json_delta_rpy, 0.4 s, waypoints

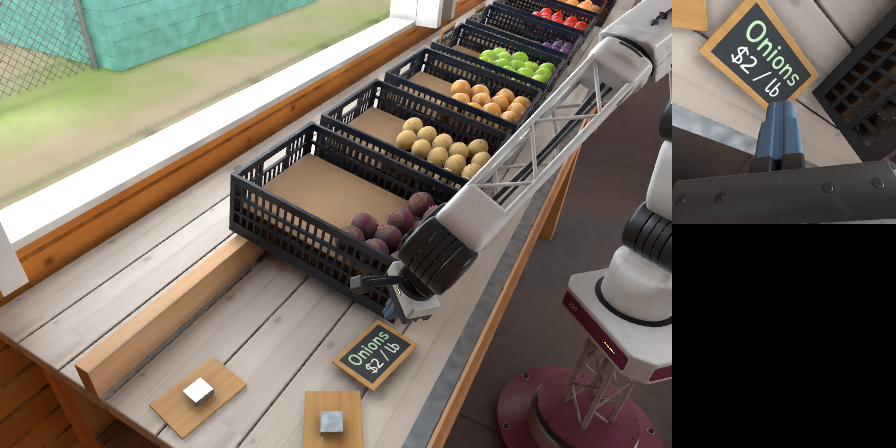R 828 185 150, 19 -33 -93, 7 -94 35, 0. Camera 1093 799 824, -20 -79 -58, -97 24 0

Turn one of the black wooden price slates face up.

{"arm": {"position": {"x": 21.6, "y": -17.2, "z": -78.1}, "rotation": {"roll": 17.0, "pitch": 9.1, "yaw": -6.9}}}
